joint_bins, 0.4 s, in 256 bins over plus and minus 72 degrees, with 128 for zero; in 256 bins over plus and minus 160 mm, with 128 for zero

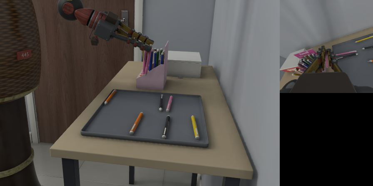R joints -17 20 64 100 -10 -69 24, 555 204 188, 80 40 -44, 24 -89 -38, 9. Torso joints 423. Base. Camera 893 -656 347, -36 87 -34, 92 39 2

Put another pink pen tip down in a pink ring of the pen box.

128 139 141 111 110 93 104 0 128 128 128 128
